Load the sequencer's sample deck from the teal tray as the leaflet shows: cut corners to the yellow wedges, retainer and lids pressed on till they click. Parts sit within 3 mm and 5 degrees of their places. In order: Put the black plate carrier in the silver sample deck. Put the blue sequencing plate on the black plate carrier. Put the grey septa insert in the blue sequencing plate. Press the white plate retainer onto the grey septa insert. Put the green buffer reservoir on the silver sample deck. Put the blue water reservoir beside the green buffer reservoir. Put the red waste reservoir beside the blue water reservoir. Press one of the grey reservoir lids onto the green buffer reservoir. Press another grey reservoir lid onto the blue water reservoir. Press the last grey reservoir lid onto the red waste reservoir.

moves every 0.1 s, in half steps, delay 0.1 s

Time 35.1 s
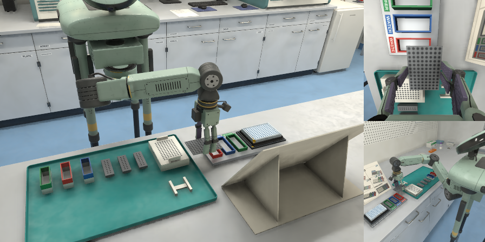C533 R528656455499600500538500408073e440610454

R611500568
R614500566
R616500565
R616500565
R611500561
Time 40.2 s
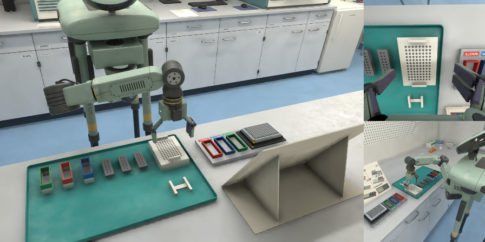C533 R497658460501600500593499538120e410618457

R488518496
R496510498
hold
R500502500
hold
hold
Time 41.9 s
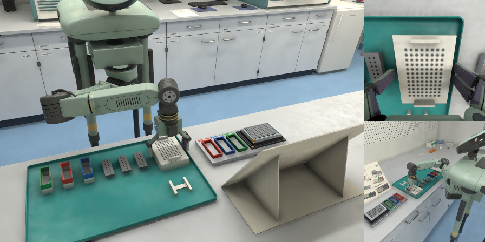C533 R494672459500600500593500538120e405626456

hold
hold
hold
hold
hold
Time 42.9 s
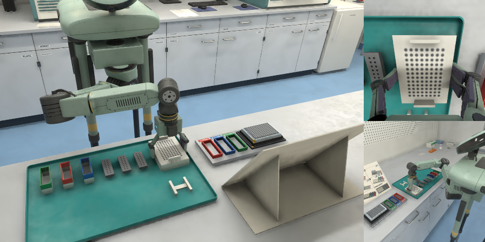C533 R494672459500600500593500538103e405626456

R506464501
R514448503
R535440511500506500500
R557444519500512500500
R580456526500522500500
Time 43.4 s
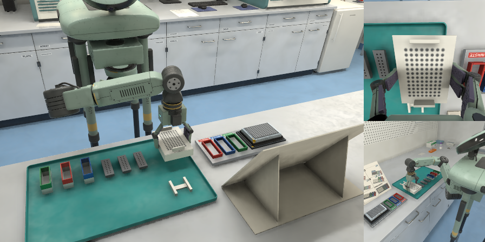C533 R500660461500600500594500535103e410621456

R593470529500534500500
R600482532500548500500
R600492532499558498500e598476495
R601498534499564498500e603492495
R603502533499566498500e608508496
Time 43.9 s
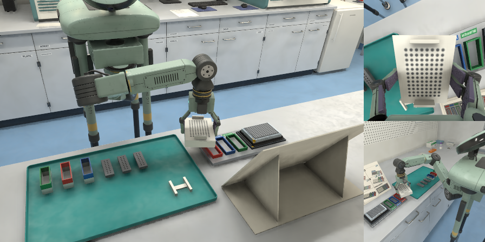C533 R524654469499600500600501496103e434609454

R606500533499566498500e606500507
R604500531499566498500e602492516
R602500531499564498500e600504517
R602502531499564498500e599510523
R600504532499564498500
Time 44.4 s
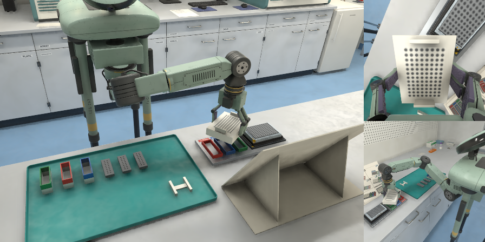C533 R552654477499600500580501440103e463609457

R601502534499564498500
R597500531498556497500
R590500527498544497500
R577502521499528498500
R561506519499516498500
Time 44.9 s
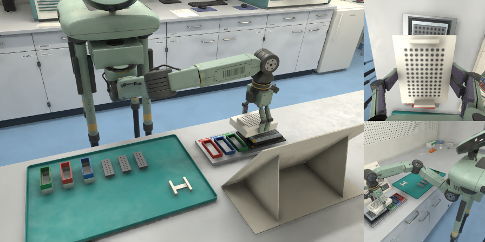C533 R577654485499600500543501410103e488609468

R542512511499508498500
R525514506
R513512501
hold
hold
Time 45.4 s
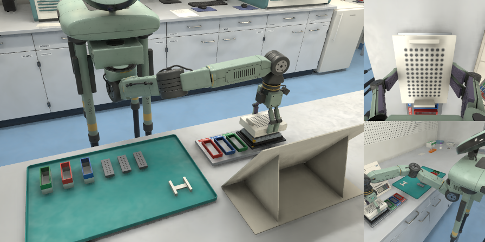C533 R585657487500600500538500408103e497611474

hold
R499510498
R499522498
R500532500
R500536500
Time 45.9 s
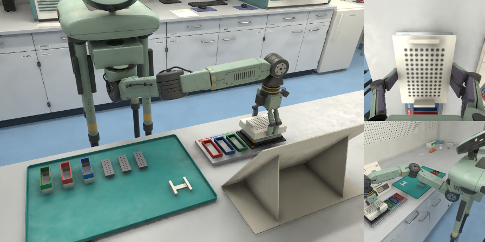C533 R585660487500600500538500408103e497612473

R500532500
R500522500
R500516500
R500512500
R500506500
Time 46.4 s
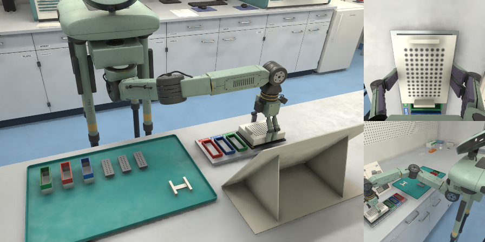C533 R585667487500600500538500408103e497615471

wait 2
R500510500
R500518500
R500522500
R500528500
hold
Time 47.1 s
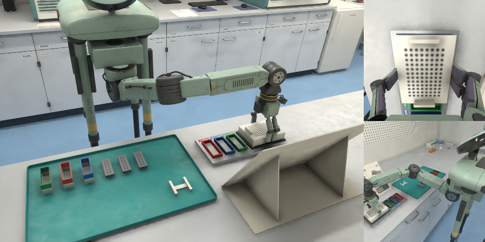C533 R585667487500600500538500408103e497615471

R499528498
hold
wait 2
R499514498
R500506500501500502514
R500502500
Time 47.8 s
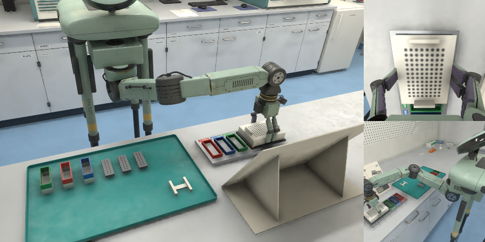C533 R585667487501600499538499408103e497616471

hold
hold
hold
hold
R499498498
R499488498
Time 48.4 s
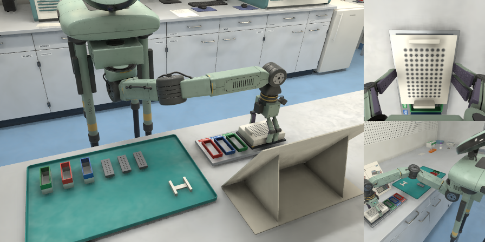C533 R585668487500600500538500408117e497616471

R499474498
R492452498
R479434492500500500483
R448428481
R420438470
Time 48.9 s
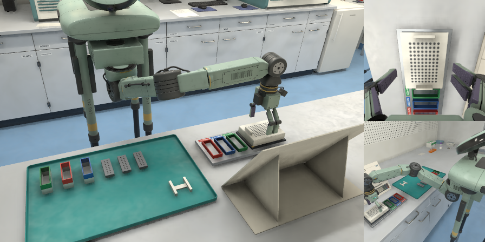C533 R582656486500600500538500408114e495611472

R398456462e409486448
R386474458e399502443
R380488455e389506447
R380496455
R377500454
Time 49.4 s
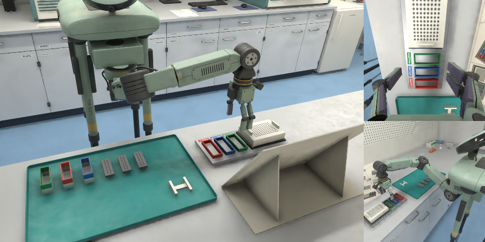C533 R554647476501600499538499408100e470607460

R378502456
R377502454
R380502455
R380502455
R381502456e383510512
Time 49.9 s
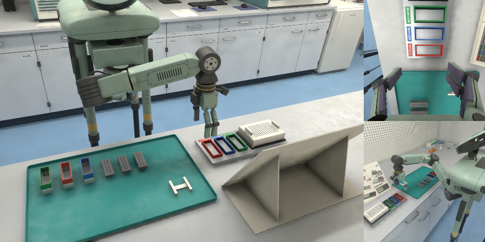C533 R522647464501600499538499408100e438609454

R378502456e382510522
R379500457
R381500456
R380502455e398518540
R380502455e396494560
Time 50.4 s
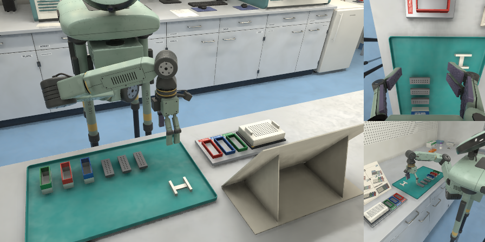C533 R491647453501600500538499408100e407615460

R380500455e402494566
R381500456e415500565
R380502455e423498569
R377500454e433504566
R381498456e444494568
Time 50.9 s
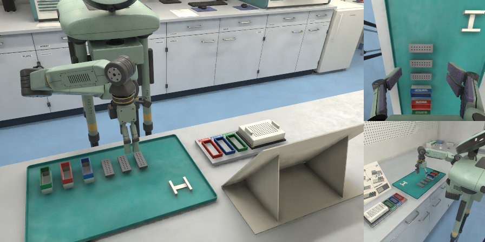C533 R459648441501600500538500408100e383615477

R380500455e452496563
R380502455e459500556
R381502456e468492555
R383504455e475494546
R384510457e477512531
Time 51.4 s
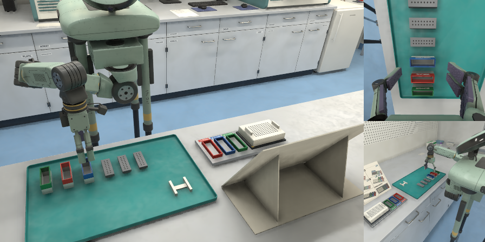C533 R427648430501600500538500408100e370615493

R388520457e480518522
R401532463e488502522
R425538471e491498520
R453540482
R474538488
